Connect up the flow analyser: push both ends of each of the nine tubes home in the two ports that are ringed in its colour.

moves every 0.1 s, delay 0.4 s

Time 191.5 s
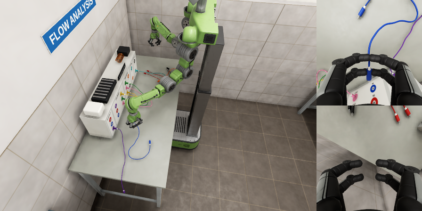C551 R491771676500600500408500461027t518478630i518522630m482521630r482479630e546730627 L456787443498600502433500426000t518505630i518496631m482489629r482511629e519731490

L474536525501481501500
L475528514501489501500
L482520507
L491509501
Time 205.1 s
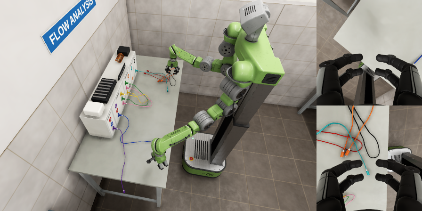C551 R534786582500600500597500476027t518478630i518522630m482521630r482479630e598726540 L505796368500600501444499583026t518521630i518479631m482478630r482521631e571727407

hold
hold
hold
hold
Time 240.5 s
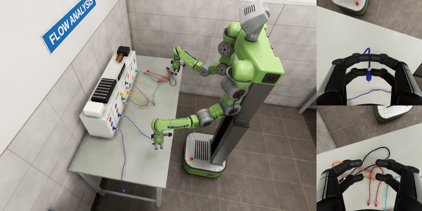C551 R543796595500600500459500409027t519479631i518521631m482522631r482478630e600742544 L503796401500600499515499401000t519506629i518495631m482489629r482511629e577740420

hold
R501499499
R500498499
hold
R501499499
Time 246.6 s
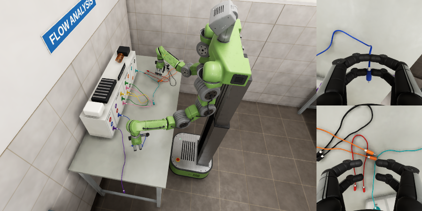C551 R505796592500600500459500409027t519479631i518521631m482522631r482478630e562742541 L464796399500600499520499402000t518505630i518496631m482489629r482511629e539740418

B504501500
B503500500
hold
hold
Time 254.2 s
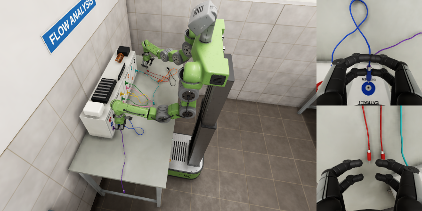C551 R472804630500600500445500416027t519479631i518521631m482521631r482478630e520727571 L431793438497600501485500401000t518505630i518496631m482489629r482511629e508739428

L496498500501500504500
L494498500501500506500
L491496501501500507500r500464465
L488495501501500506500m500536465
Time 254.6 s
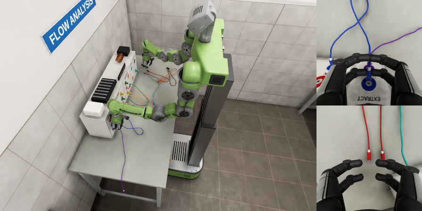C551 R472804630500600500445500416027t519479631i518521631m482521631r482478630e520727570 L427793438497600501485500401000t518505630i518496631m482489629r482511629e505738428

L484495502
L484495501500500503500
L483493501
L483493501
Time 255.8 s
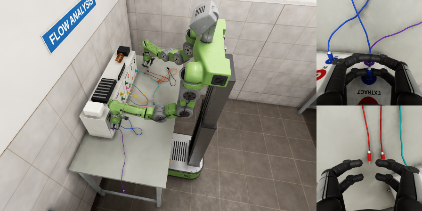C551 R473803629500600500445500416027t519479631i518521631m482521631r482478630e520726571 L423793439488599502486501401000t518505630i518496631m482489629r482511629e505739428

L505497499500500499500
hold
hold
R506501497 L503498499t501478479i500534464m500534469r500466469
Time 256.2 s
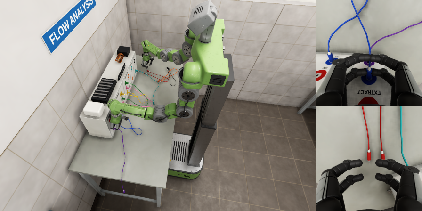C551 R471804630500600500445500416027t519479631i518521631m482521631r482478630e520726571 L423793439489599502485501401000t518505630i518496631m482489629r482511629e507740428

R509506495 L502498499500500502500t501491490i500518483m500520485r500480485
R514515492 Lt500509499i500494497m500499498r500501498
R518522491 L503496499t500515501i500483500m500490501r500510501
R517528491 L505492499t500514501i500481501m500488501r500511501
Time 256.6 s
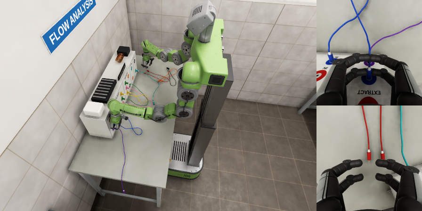C551 R472804629500600500445500416027t519479631i518521631m482521631r482478630e521727570 L423793439490599502485501401000t518506630i518496631m482489630r482511630e506739428

R513528492501500501500 L509486498i500483502m500489501r500510501
R508523495 L519477495500499499500t500502500i500494500m500496500r500504500
R503515497 L531474491500497496500i500501500r500500501
R501506499 L531482480500488487500r500498500
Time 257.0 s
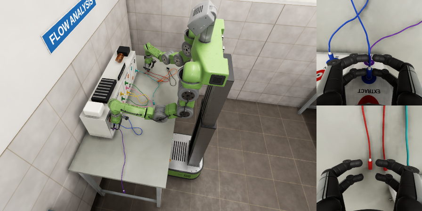C551 R478813627500600500445500416027t519479631i518521631m482521631r482478630e525733567 L424791439488599502485500401019t519519631i518484630m482482630r482518630e508740428

L525495469500478478500m500501500
R502501501 L516506460501470479500
R502503502 L509514454501467487500e487493484
L506518450501466494500
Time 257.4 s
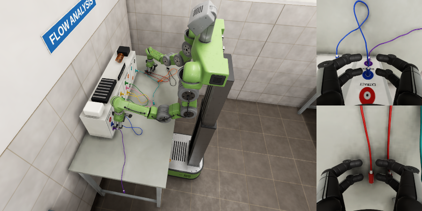C551 R480820626499600500445500416027t519479631i518521631m482521631r482478630e525735566 L434783435495600501492501400027t519521631i518478630m482478630r482522631e512737426

L505517450500466498500
L504517449500465499500
L504518450500465500500
L503518449499465500500
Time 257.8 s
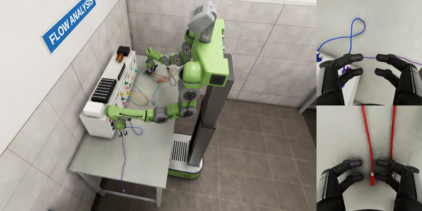C551 R480822626500600500445500416027t519479631i518521631m482521631r482478630e525734567 L439787418514599506536501407026t519521631i518479631m482479630r482521631e507734420

L501518449499466500500
L500518448499466500500
L501518448500466500500
L501517450500467501500
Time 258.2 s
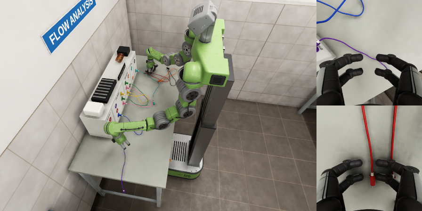C551 R481821626499600500445500416027t519479631i518521631m482521631r482478630e525735567 L441795397510599513577500436026t519521631i518479631m482479630r482521631e507739412

L501515455499472501500
L502511467499483500500
L502506478
L502503490
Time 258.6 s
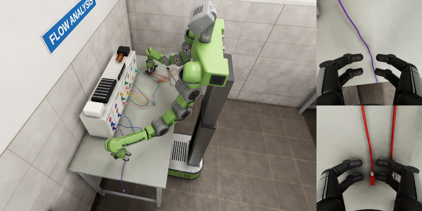C551 R481821626499600500445500416027t519479631i518521631m482521631r482478630e525734567 L440802376503599517598500480026t519521631i518479631m482479630r482521631e506741403

L501500497499500501500
hold
hold
hold
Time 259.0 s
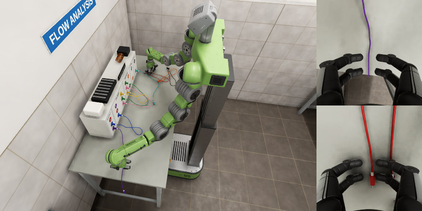C551 R481821626499600501445500416027t519479631i518521631m482521631r482478630e525734567 L441806365501599517600500495026t519521631i518479631m482479630r482521631e504741397

R501499500
hold
L501499500
hold
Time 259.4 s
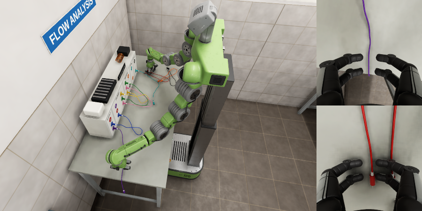C551 R481821626499600500445500416027t519479631i518521631m482521631r482478630e525734567 L441806366501599516600500495026t519521631i518479631m482479630r482521631e505741398

hold
Rt500503500i500497500m500497500r500503500
Rt500505500i500495500m500495500r500505500
Ri500495500m500495500
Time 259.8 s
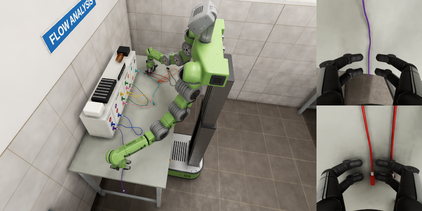C551 R481821626499600501445500416027t519479631i518521631m482521631r482478630e525734568 L441806366501599516600500495026t519521631i518479631m482479630r482521631e505741398

Rt500503500i500495500m500495500r500505500
Rt500503500i500495500m500495500r500505500
Ri500495500m500495500r500505500
Rt500503500i500495500m500495500r500505500
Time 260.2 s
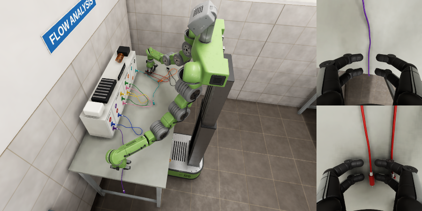C551 R481821626499600501445500416019t519483631i518517631m482518631r482482630e525734568 L441806366501599516600500495026t519521631i518479631m482479630r482521631e505741398

Rt500504500i500495500m500499500r500501500
Rt500504500i500495500m500500499r500499500
Rt500504500i500495500
Rt500504500i500495500
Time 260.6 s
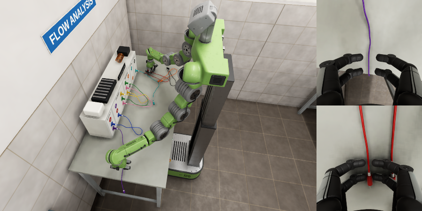C551 R481821626499600501445500416010t519486631i518512631m482513631r482487631e525734568 L441806366501599516600500495026t519521631i518479631m482479630r482521631e505741398

Rt500504500i500495500
Rt500505500i500494500
Rt500505499i500494499
Rt500507495i500489493m500491496r500510495
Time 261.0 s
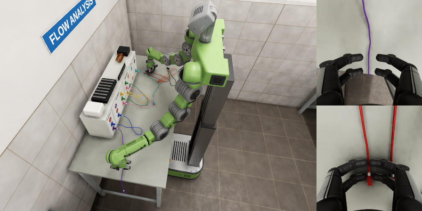C551 R481821626499600501445500416000t519490631i518507631m482513631r482486631e525734568 L441806366501599516600500495026t519521631i518479631m482479630r482521631e505741398

Rt500518484i500474477m500475482r500526482
Rt500526474i500464460m500465468r500535468
Rt499528472i500463456m500464464r500536464
Rt499527474i500463458
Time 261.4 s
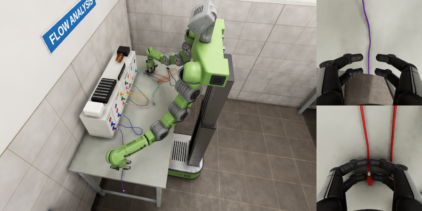C551 R481821626499600501445500416000t519491633i518506633m482512630r482487630e525734568 L441806366501599516600500495026t519521631i518479631m482479630r482521631e505741398

Rt498526476i500463460r500536465
Rt498526475i500462459m500464465r500537465
Rt498526474i500461457m500463464r500538464
Rt498527474
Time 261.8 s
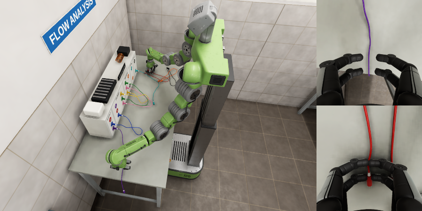C551 R481821626499600500445500416000t520494630i518506630m482511629r482488629e525734568 L441806366501599516600500495026t519521631i518479631m482479630r482521631e505741398

Rt498527473
Ri500461455m500462462
Rr500538462
R502499500t499527472
hold
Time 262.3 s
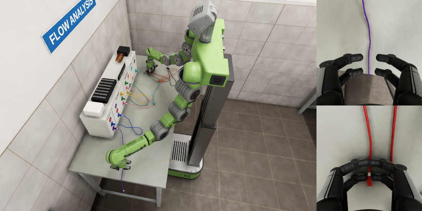C551 R481821626499600501445500416000t520495632i518506632m482511630r482489630e525734568 L441806366501599516600500495026t519521631i518479631m482479630r482521631e505741398

hold
hold
hold
Rt499527471
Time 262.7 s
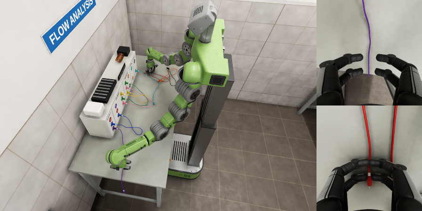C551 R481821627499600501445500416000t520495632i518506632m482511630r482489630e525734568 L441806366501599516600500495026t519521631i518479631m482479630r482521631e505741398

Ri500460454
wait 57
R501492499
R501481499t498527471
R502464500
R504450499i500461455
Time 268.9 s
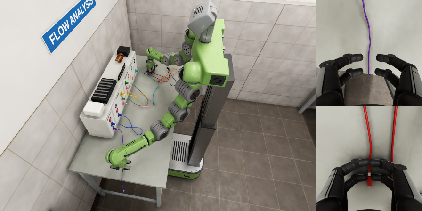C551 R481821627499600501445500416000t520495632i518506632m482511630r482489630e525734568 L441806366501599516600500495026t519521631i518479631m482479630r482521631e505741398

R509440496500499500500
R513437493
R512435493499499499500
R509434496499499500500
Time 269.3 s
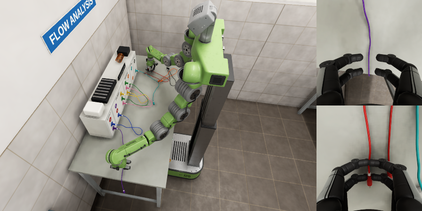C551 R481811627499600501445500416000t519494633i518505632m482511630r482489630e528735564 L441806366501599516600500495026t519521631i518479631m482479630r482521631e505741398

R505434498503499502500e503477498
R503436499508499506500
R502439499515498511500
R503440500521499515500
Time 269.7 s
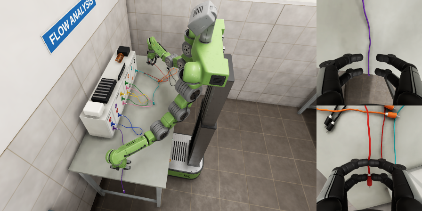C551 R485785624499600501446501416000t519494633i518504631m482511630r482489630e531731561 L441806366501599516600500495026t519521631i518479631m482479630r482521631e505741398

R503439499523499516500
R502437498521499516500
R501437496519499514500
R501439494516499512500
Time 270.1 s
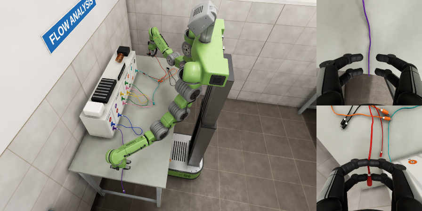C551 R486760624487598517448508415000t519494633i518504631m482511630r482489630e536729554 L440806366501599516600500495026t519521631i518479631m482479630r482521631e505741398

R500439490515498512500
R500439487514498512500 L501499501
R501439484513499512500
R501438482513499512500
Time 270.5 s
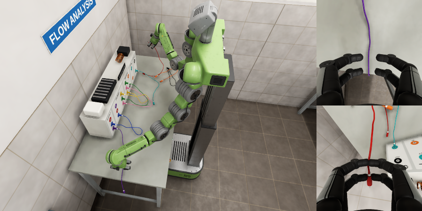C551 R486733624467583544445521419000t519494632i518504631m482511630r482489630e541731548 L441806366501599516600500495026t519521631i518479631m482479630r482521631e505741398

R500439481512498512500
R499440481512497512500
R500442482510498511500e494485502
R500447484508498509500
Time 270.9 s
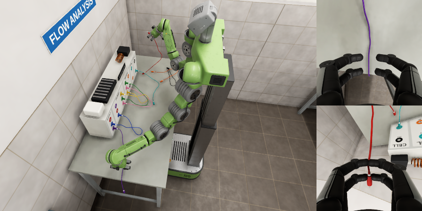C551 R485707618453566558443527423000t519494632i518504632m482511630r482489630e541729547 L441806366501599516600500495026t519521631i518479631m482479630r482521631e505741398

R500461488505498507500
R501475493504499505500
R502488498
hold
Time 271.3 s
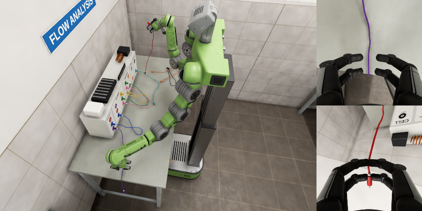C551 R484682610442548566440530426000t519494632i518504632m482511630r482489630e538723548 L441806366501599516600500495026t519521631i518479631m482479630r482521631e505741398

R501499501
hold
hold
R502500500
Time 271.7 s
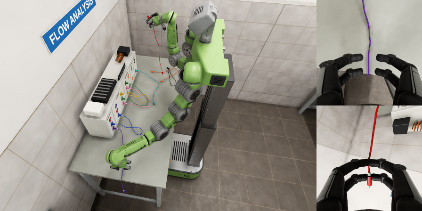C551 R484673608439541567440530426000t519494632i518504632m482511630r482489630e537721549 L441806366501599516600500495026t519521631i518479631m482479630r482521631e505741398

hold
hold
hold
hold
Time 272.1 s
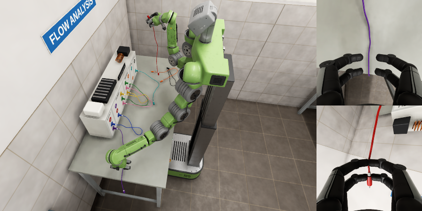C551 R484673608438541567440530426000t519494632i518504632m482511630r482489630e537721549 L441806366501599516600500495026t519521631i518479631m482479630r482521631e505741398

hold
hold
hold
hold
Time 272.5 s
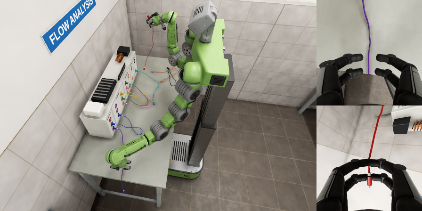C551 R484673608438541567440530426000t519494632i518504632m482511630r482489630e537721549 L441806366501599516600500495026t519521631i518479631m482479630r482521631e505741398

hold
hold
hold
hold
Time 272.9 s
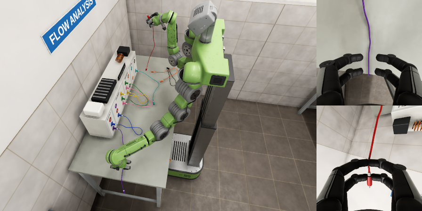C551 R484673608438541567440530426000t519494632i518504632m482511630r482489630e537721549 L441806366501599516600500495026t519521631i518479631m482479630r482521631e505741398

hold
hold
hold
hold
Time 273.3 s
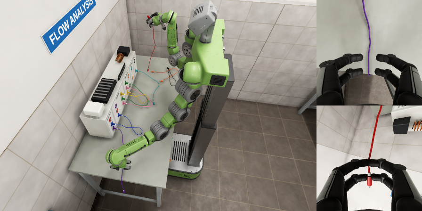C551 R484673608438541567440530426000t519494632i518504632m482511630r482489630e537721549 L441806366501599516600500495026t519521631i518479631m482479630r482521631e505741398

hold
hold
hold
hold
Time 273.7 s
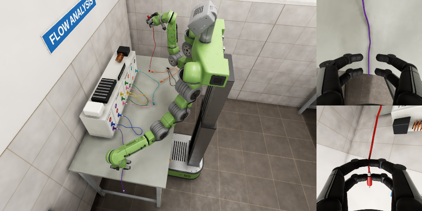C551 R484673608438541567440530426000t519494632i518504632m482511630r482489630e537721549 L441806366501599516600500495026t519521631i518479631m482479630r482521631e505741398

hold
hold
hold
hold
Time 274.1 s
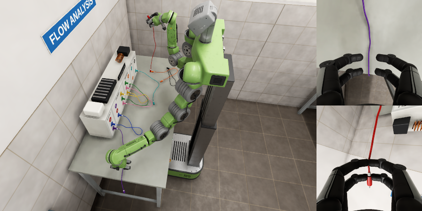C551 R484673608438541567440530426000t519494632i518504632m482511630r482489630e537721549 L441806366501599516600500495026t519521631i518479631m482479630r482521631e505741398

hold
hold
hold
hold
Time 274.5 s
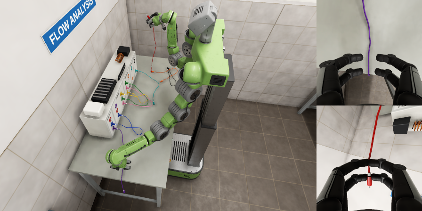C551 R484673608438541567440530426000t519494632i518504632m482511630r482489630e537721549 L441806366501599516600500495026t519521631i518479631m482479630r482521631e505741398

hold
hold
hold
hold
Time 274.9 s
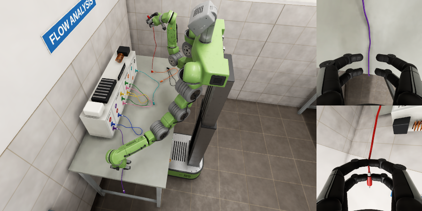C551 R484673608438541567440530426000t519494632i518504632m482511630r482489630e537721549 L441806366501599516600500495026t519521631i518479631m482479630r482521631e505741398

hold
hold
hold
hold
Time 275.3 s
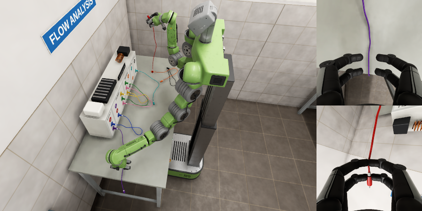C551 R484673608438541567440530426000t519494632i518504632m482511630r482489630e537721549 L441806366501599516600500495026t519521631i518479631m482479630r482521631e505741398

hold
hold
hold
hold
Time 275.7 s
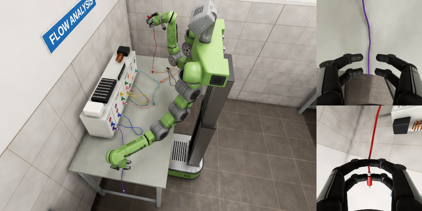C551 R484673608438541567440530426000t519494632i518504632m482511630r482489630e537721549 L441806366501599516600500495026t519521631i518479631m482479630r482521631e505741398

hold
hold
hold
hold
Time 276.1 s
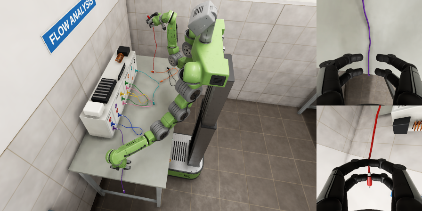C551 R484673608438541567440530426000t519494632i518504632m482511630r482489630e537721549 L441806366501599516600500495026t519521631i518479631m482479630r482521631e505741398

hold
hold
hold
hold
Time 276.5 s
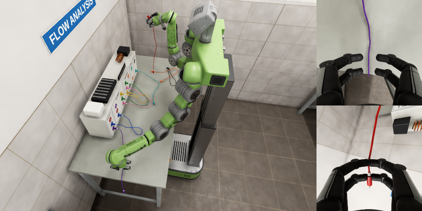C551 R484673608438541567440530426000t519494632i518504632m482511630r482489630e537721549 L441806366501599516600500495026t519521631i518479631m482479630r482521631e505741398

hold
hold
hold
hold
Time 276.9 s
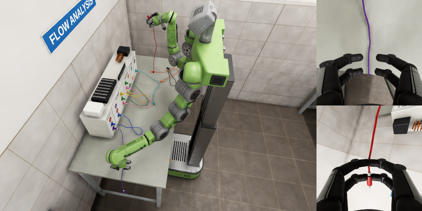C551 R484673608438541567440530426000t519494632i518504632m482511630r482489630e537721549 L441806366501599516600500495026t519521631i518479631m482479630r482521631e505741398

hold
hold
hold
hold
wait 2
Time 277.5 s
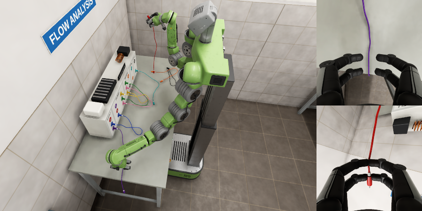C551 R484673608438541567440530426000t519494632i518504631m482511630r482489630e537721549 L441806366501599516600500495026t519521631i518479631m482479630r482521631e505741398

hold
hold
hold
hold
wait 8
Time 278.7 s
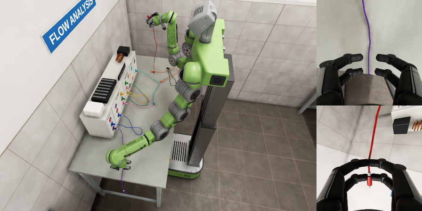C551 R484673608438541567440530426000t519494632i518504631m482511630r482489630e537721549 L441806366501599516600500495026t519521631i518479631m482479630r482521631e505741398

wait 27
Rt499528472
hold
hold
hold
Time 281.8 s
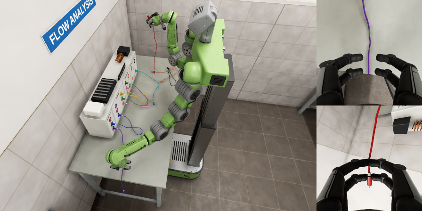C551 R484673608438541567440530426000t519494632i518504631m482511630r482489630e537721549 L441806366501599516600500495026t519521631i518479631m482479630r482521631e505741398

hold
hold
hold
hold
